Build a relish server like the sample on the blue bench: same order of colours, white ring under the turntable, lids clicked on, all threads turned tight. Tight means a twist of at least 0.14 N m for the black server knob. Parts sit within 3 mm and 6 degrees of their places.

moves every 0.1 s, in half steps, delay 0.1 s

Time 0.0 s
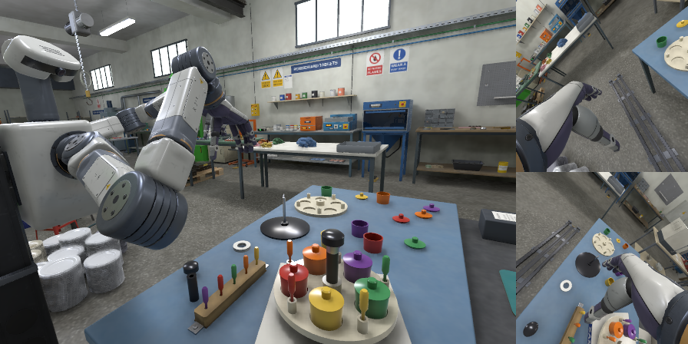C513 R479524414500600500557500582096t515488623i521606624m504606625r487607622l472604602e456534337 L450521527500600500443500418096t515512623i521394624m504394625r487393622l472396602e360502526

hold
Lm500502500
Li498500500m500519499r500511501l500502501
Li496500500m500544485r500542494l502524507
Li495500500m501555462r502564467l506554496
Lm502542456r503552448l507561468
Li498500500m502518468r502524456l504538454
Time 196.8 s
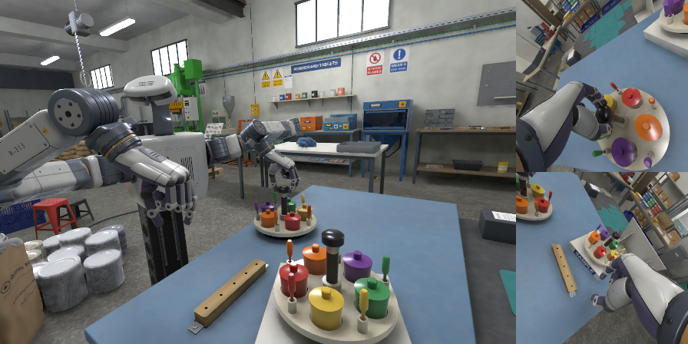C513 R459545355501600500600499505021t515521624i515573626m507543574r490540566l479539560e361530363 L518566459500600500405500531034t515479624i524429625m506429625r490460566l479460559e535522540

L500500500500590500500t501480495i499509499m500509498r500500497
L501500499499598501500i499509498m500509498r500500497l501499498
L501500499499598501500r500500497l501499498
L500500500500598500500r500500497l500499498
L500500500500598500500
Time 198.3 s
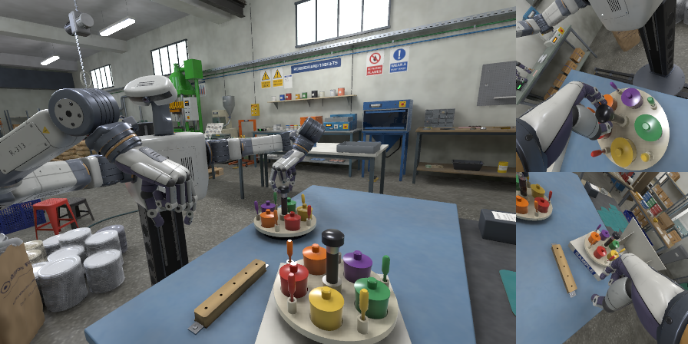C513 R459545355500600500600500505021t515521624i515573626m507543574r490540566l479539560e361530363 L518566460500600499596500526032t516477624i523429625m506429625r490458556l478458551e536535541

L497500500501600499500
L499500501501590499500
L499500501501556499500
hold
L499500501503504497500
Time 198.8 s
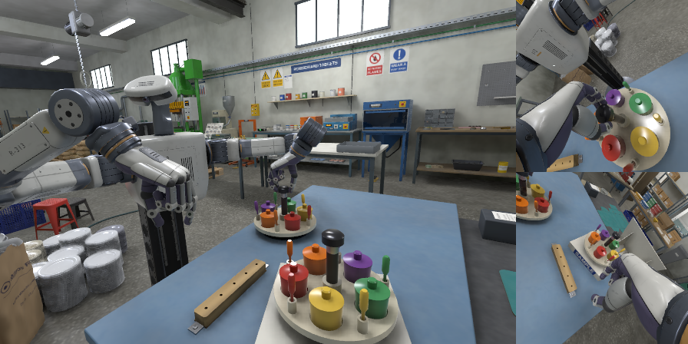C513 R459545354500600500600500505021t515521624i515573626m507543574r490540566l479539560e361530363 L518566460499600499588500452032t515477624i523429625m506429625r490457556l478458551e538536522

hold
hold
L497498500t500486497i499506499m500506498e499480501
L496498499503494497500t500496500i500502500m500502500e499474504
L496498499501458496500t500501500i500499500m500499500e498472530
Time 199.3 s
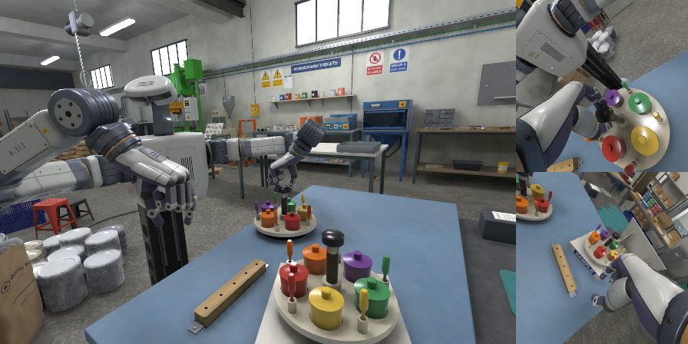C513 R459545355500600500600500505021t515521624i515573626m507543574r490540566l479539560e361530363 L518566460500600500587500450033t515477624i523429625m506429625r490457556l478458551e538534522

L497498500500420497500t500503500i500497500m500496500
L500498500499400499500t499505500i500494500m500494500r500500501
L501500501500396500500t501505500r500501502l500501501
L501500501499394499500i500497500r500502506l501502505
L500500503499394499500t501501500r500501504l500502504
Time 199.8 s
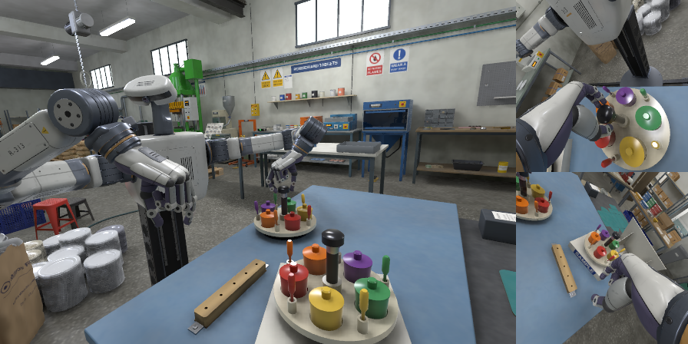C513 R459545355501600500600499505021t515521624i515573626m507543574r490540566l479539560e361530363 L518566459501600501597499523045t515484625i524423625m506423625r490458557l478459551e536532542

L499500501497394500500r500501506l501501506e472498594
L499500501497396500500r500501505
L501500501499396499500r500501505l501501504
L501500501499394499500r500500502l500500502
L500498500497398497500r500500501l500500501
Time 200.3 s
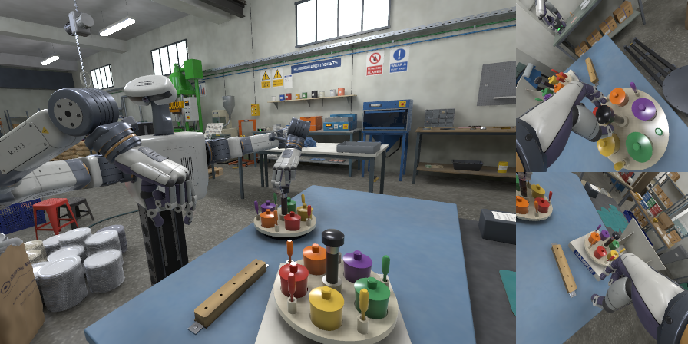C513 R459545355501600500600499505021t515521624i515573626m507543574r490540566l479539560e361530363 L518566460501600501545498589046t515484625i524423625m506423625r490460565l479461558e530533559

L499498499497398497500
L499500499497400500500
L499500499497400500500
L500500500499400499500e521468444
L501500499500396500500
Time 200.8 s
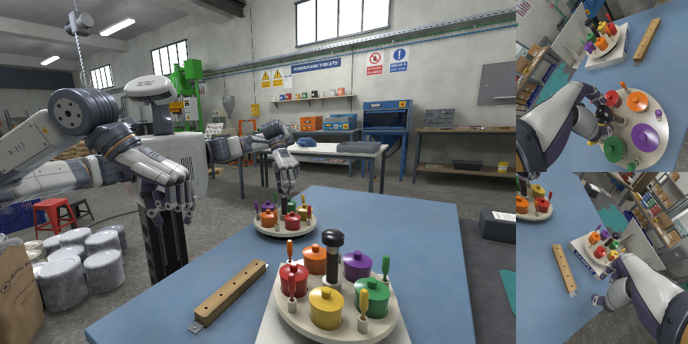C513 R459545355500600500600500505021t515521624i515573626m507543574r490540566l479539560e361530363 L518566460500600500449500586046t515484625i524423625m506423625r490460566l479461559e530530558

L501500499500394500500e527452396
L499500499501398499500
L501498499503430497500
L500500500503468497500e505480459
L500500503
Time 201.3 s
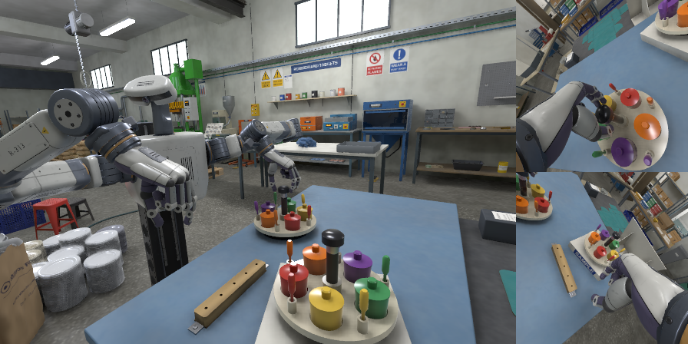C513 R459545354500600500600500505021t515521624i515573626m507543574r490540566l479539560e361530363 L518565459501600499404501527046t515484625i524423625m506423625r490460566l479461559e535522539

hold
Lt500496500i500503500m500504500
L501502499t500494500i500510500m500505500
Li500505500m500505500
L500502500t500495500i500505500m500505500
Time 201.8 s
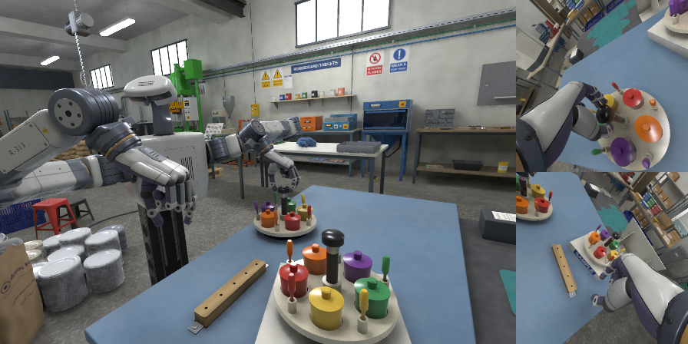C513 R459545355501600500600499505021t515521624i515573626m507543574r490540566l479539560e361530363 L518565459501600500403501524040t515481625i524427625m506426625r490460566l479461559e535520538

Lt500500499i500499500m500505500
L499502501500510500500t500493499i500504500m500503499
L500502500500526500500t501486497i499508499m500506498r500500497l500500498
L499502501501554501500t501479495i499511497m500509496l501500497
L499500501501580501500r500500497
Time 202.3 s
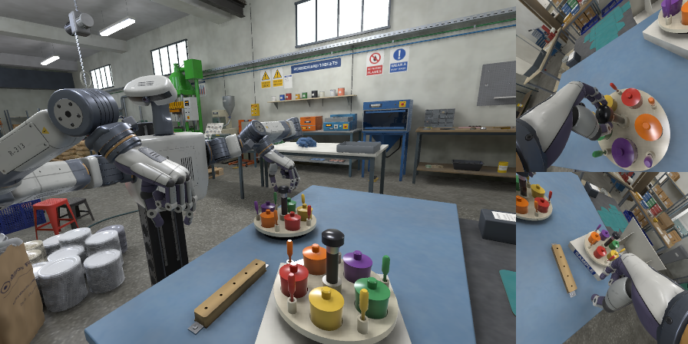C513 R459545354501600500600499505021t515521624i515573626m507543574r490540566l479539560e361530363 L518566459501600500405501532034t516478624i524430626m506429625r490460565l479461559e535522540

L500500500501594501500t501480495i499512497m500510497r500500497l501499497
L500500500500598500500r500500497
L501500501499598501500i498511498r500500497l500500498
L501500501500600503500r500500497l500500498
L501500501501598501500
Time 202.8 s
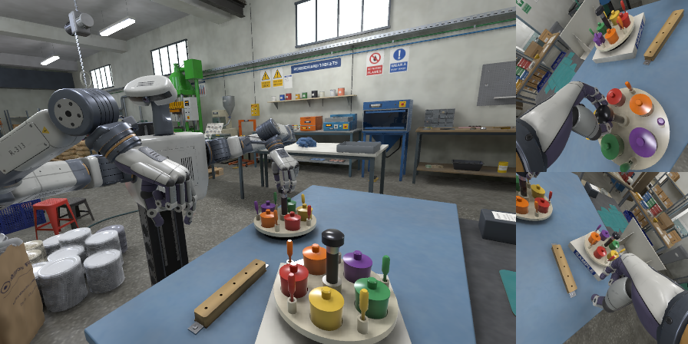C513 R459545355501600500600499505021t515521624i515573626m507543574r490540566l479539560e361530363 L518566459501600501459499591032t516478624i524431625m506430625r490460560l479460555e529531561

L500500500500600500500r500499498l500499498
L501500499500600500500
L501500499501598501500
L501500499501598501500r499499499l500499499
L501500499501598501500
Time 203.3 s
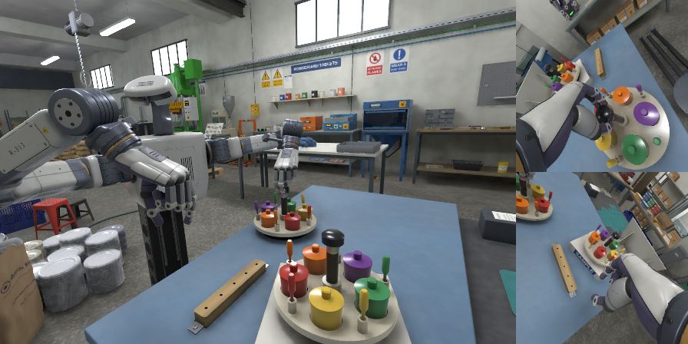C513 R459545355501600500600499505021t515521624i515573626m507543574r490540566l479539560e361530363 L518566460502600501545498589032t516478624i524431626m506430625r491459558l479459552e530533559

L501500499501600501500
L501500499501600501500t499479494r500499499
L501500499503600500500
L500500497503600500500
L500500497503598500500
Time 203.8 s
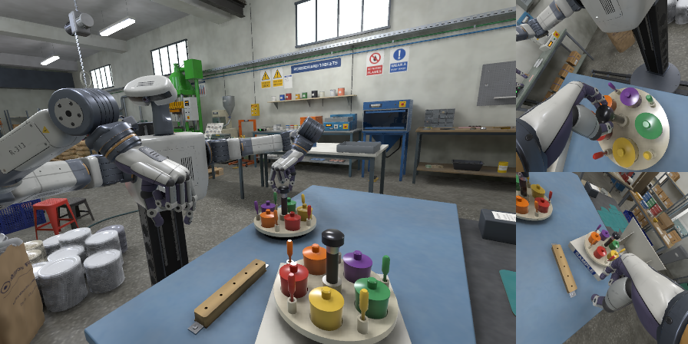C513 R459545355500600500600500505021t515521624i515573626m507543574r490540566l479539560e361530363 L518566460502600499598499520032t517478624i524431626m506430625r490458556l478458551e536535540

L499500499503598500500
L499498499501582499500
L499498499501544499500
L499498499501514499500
Lt498479495r500499499
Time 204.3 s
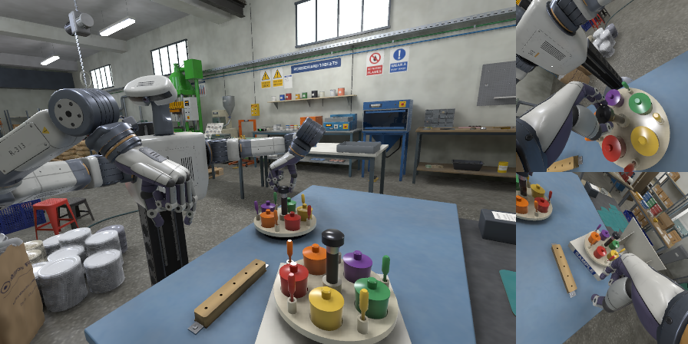C513 R459545354500600500600500505021t515521624i515573626m507543574r490540566l479539560e361530363 L518566460500600498587499451032t517478624i524431626m506430625r490458556l478458551e538536522

hold
Lt499488498i499506499m500505499e499480499
L499498499503500500500t500499500i500501500m500501500r500501500
L499496499503480500500t500502500i500498500m500498500e498472513
L500498497503442500500t500503500i500496500m500496500e498474544
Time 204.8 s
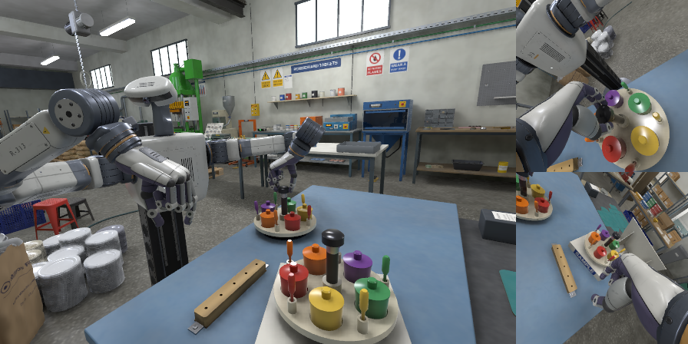C513 R459545355500600500600500505021t515521624i515573626m507543574r490540566l479539560e362531363 L518566460500600500587499450034t516479625i524430626m506430625r490457556l478458551e538533522

L500498500501410499500t500505500i500492500m500493500r500501502l500501501
L500500503499398499500t499505500m500495500r500503503l501502503
L500500503499394499500t499502500i500496500r500501506l501502505
L501500501499394499500l500500504
L500500500497394500500i499501500r500501503l500500503
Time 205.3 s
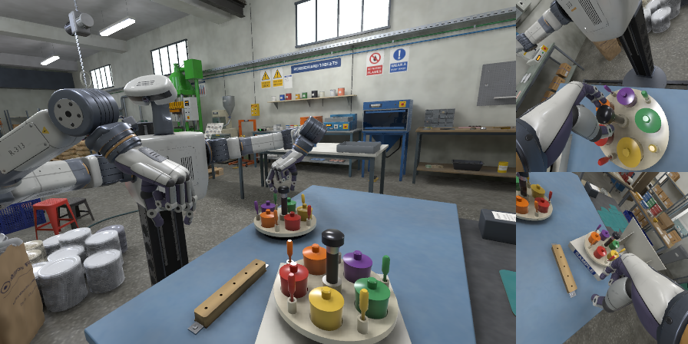C513 R459545355501600500600499505021t515521624i515573626m507543574r490540566l479539560e361530363 L518566460501600501598499521047t516484625i524422626m506423625r490460559l479460554e536531539

L500498500497394500500r500500502
L499498501497394500500r500500502l500500502
L499500501499396499500r500500502l500500502e471496567
L500500500499394499500r500500502
L500498500499398499500r500500502
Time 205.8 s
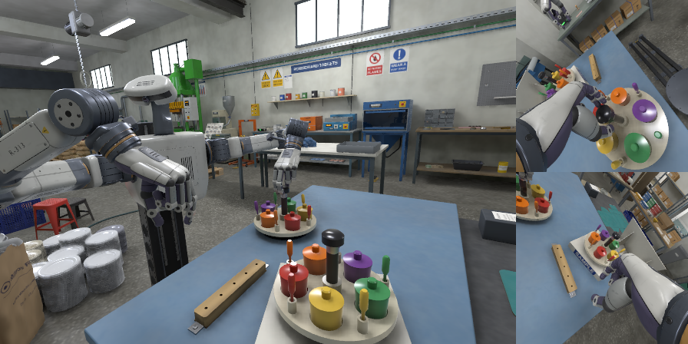C513 R459545355501600500600499505021t515521624i515573626m507543574r490540566l479539560e361530363 L518566460501600501539498592046t515484625i523423626m506423625r490460564l478460558e530533560

L499500499497400500500
L499500499499400499500l501501501
L500500500500400500500
L500500500500398500500e525468437
L500500497499394499500
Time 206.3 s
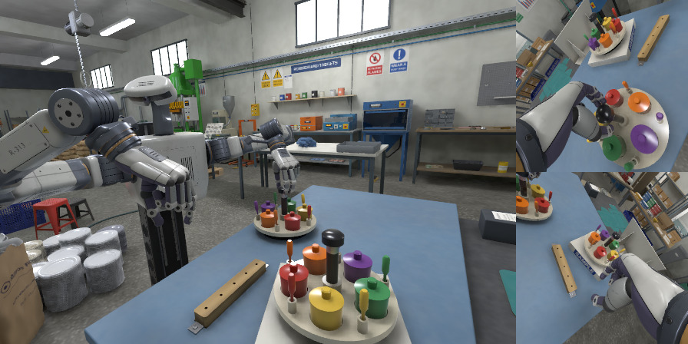C513 R459545355501600500600499505021t515521624i515573626m507543574r490540566l479539560e361530363 L518566460500600501451499587046t515484625i523423626m506423625r490460566l479461560e529530560

L500500497500394497500e527446393
L500500500501408499500
L501498501503444497500
hold
hold
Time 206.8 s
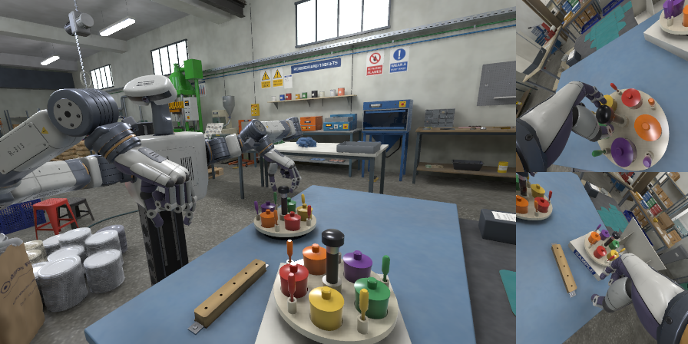C513 R459545354500600500600500505021t515521624i515573626m507543574r490540566l479539560e361530363 L518565459501600499403501526046t515484625i523423626m506423625r490460566l479461560e535521539

hold
hold
Lt500497500i500504500m500502500
L499502499t500495500i500506500m500505500
L500504500t500495500i500506500
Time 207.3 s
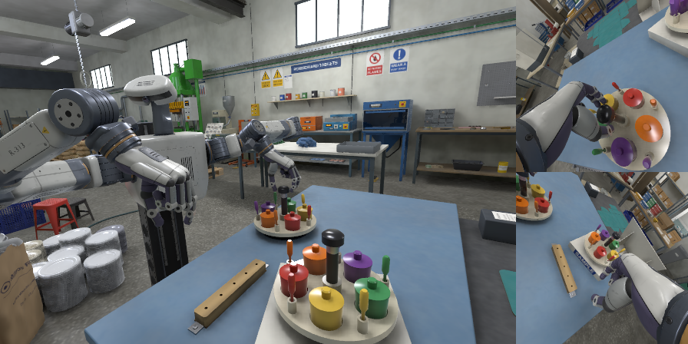C513 R459545355501600500600499505021t515521624i515573626m507543574r490540566l479539560e361530363 L518565460501600501403501524045t515483625i523424626m506423625r490460566l479461560e535520538

Lt499495500i500507500m500505500
Lt499495500i500502500m500505500
L500500500501510501500t500498499i500503499m500501500
L500502500501524501500t501491498i500506498m500503499r500499499l500500499
L499502501499550501500t501485497i499509498m500506498r500500497l500500497
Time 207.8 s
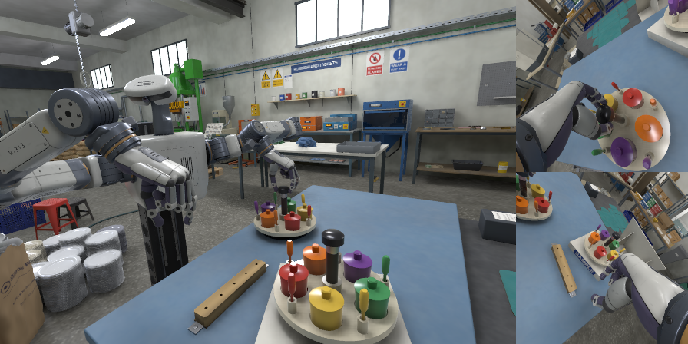C513 R459545354501600500600499505021t515521624i515573626m507543574r490540566l479539560e361530363 L518566460501600501404500527035t515479625i524429626m506429626r490460566l479461560e535521538

L499500501499578501500t501485497l501500497
L499500501501592501500t501484496i499509498m500507498r500500497
L500500500501598501500t501483496i499511498r500500497l501499497
L500500500500598500500t501481495i499512497m500509497
L500500500499600501500r500500497
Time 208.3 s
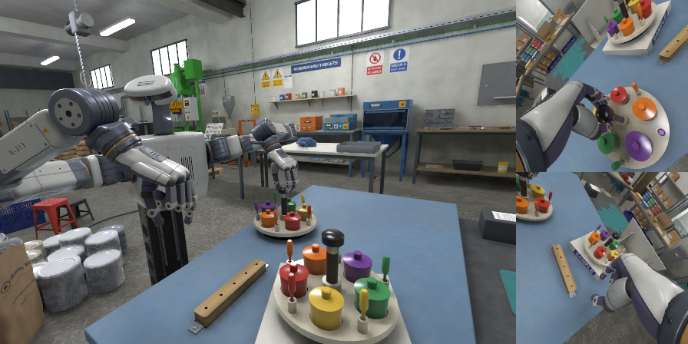C513 R459545355501600500600499505021t515521624i515573626m507543574r490540566l479539560e361530363 L518566460500600502441498581032t516477624i524429626m506429625r491460562l480461556e531529557

L500500500500598500500r500500497l500500498
L500500500501598501500l500500498
L500500500501598501500
L500500500500600500500r499499498l500499498
L500500500500598500500
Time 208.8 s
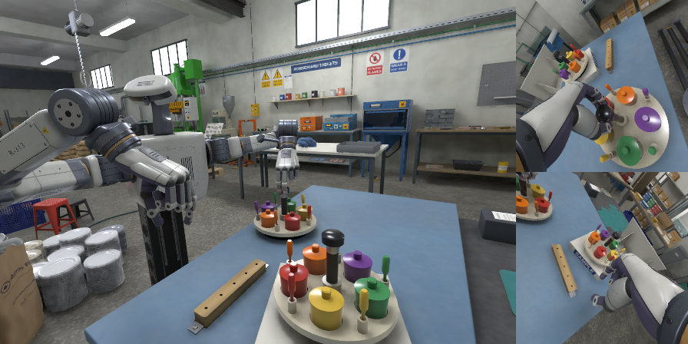C513 R459545355501600500600499505021t515521624i515573626m507543574r490540566l479539560e361530363 L518566460502600502527498596032t516477624i524430625m506430625r491460558l479460553e529533561

L500500500500600500500
L500500500501600501500r500498499l500499499
L500500500500598500500
L500500500500600500500t501484496i498510498m500507498
L500500500500598500500t501486497i498509498m500506498r500499499
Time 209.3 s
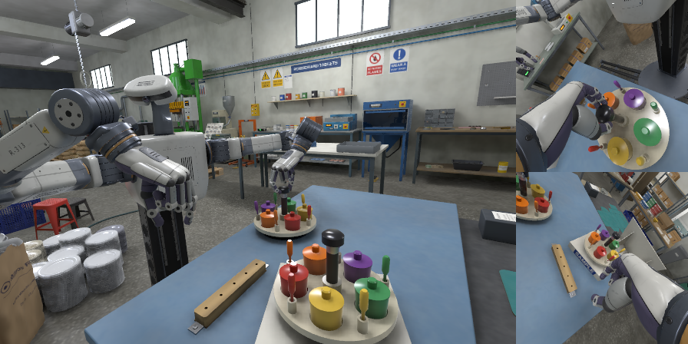C513 R459545355500600500600500505021t515521624i515573626m507543574r490540566l479539560e361530363 L518566460502600499592499539032t516477624i524430625m506430625r490458556l478459551e535534545

L500500500500600500500t501484496
L500500500500600500500t501481495i499511497m500507497
L500498500501582499500m500508497
L500498500501546499500
Lt501482496i499510498m500507498
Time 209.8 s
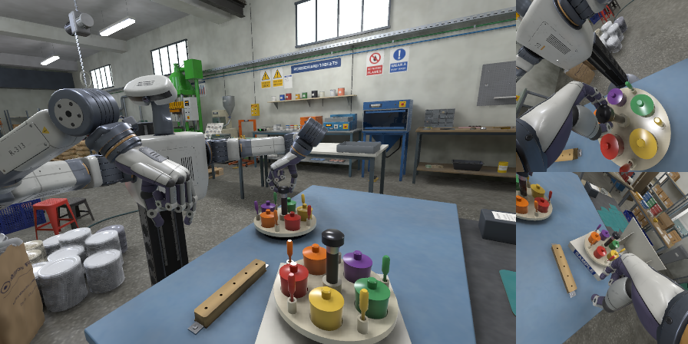C513 R459545354500600500600500505021t515521624i515573626m507543574r490540566l479539560e361530363 L518566460499600498590500456032t516477624i524430625m506430625r490457556l478458551e538536524

Lt500484496i498509498m500506498
Lt500487497i499508498m500505498
Lt500492498i499505499m500503499e500488500
L499498499503500497500t500499500i500501500m500501500
L499496499504484499500t500502500i500498500m500499500e498474510
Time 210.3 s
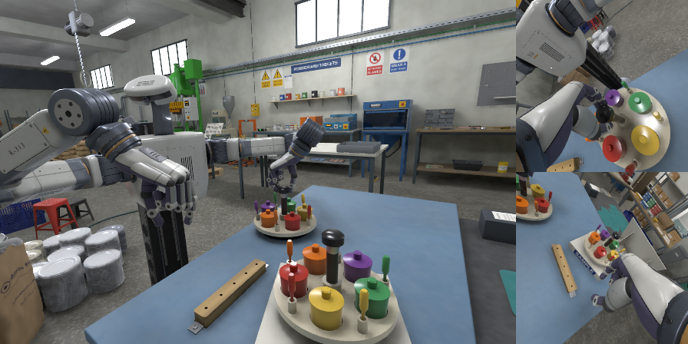C513 R459545355500600500600500505021t515521624i515573626m507543574r490540566l479539560e361530363 L518566460500600498587500450033t516478624i524430625m506429625r490457556l478458551e538535522

L499498499503446500500t500503500i500497500m500497500e497468542
L500498500500410500500t500505500i500493500m500494500r500501502l500501501
L500498503499398499500t500505500m500494500r500503503
L500500503497396500500t500503500m500497500r500502506l500501504
L500500500497394500500i500499500m500499500r500501504l500501504
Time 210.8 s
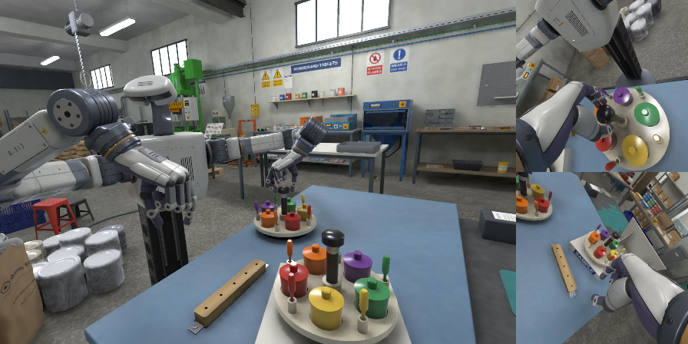C513 R459545355501600500600499505021t515521624i515573626m507543574r490540566l479539560e361530363 L518566459501600501600499501045t516483625i524423626m506424625r490459557l478459551e537531534

L500500500497394500500t499499500r500500503l501501506
L500498500497394500500r500499504
L499498501497396500500l500500503
L499500501497394500500l500500502
L500500500497394500500r500500502
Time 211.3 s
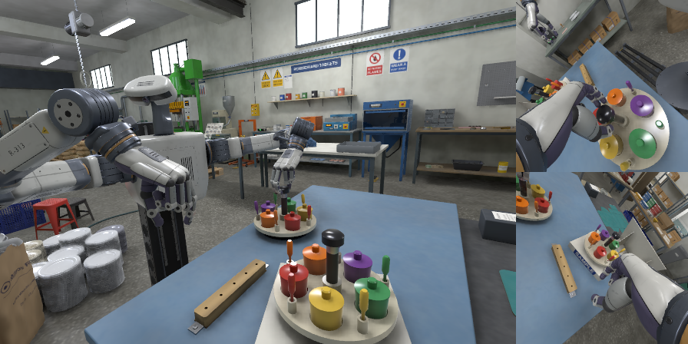C513 R459545355501600500600499505021t515521624i515573626m507543574r490540566l479539560e361530363 L518566460501600501557499582046t515484624i524422626m506423625r490459564l479460558e531533557

L499500499499398499500e484490529
L499500499499400499500r500501501
L499498499499400499500
L499500499499400501500
L500500500499398501500
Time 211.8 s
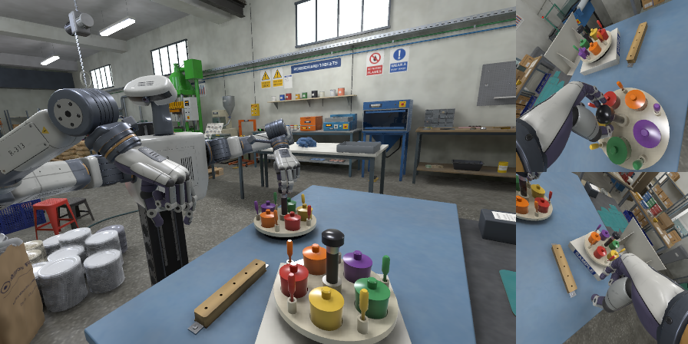C513 R459545355501600500600499505021t515521624i515573626m507543574r490540566l479539560e361530363 L518566460501600501468499595046t515484624i524422626m506423625r490460566l479461559e528531562

L501500499500396500500e530462413
L500500497501396499500e527448393
L499500499501406499500
L500500500503442497500
L501500501503478497500
